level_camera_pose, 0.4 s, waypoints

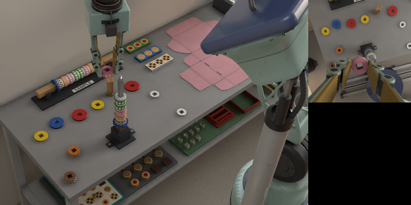R -102 1098 1240, -2 100 0, 96 2 29, 41. Base. Camera 1463, 3 71 70, 100 -4 0
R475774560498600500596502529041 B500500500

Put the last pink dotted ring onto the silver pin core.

R485776563500600500596500529035
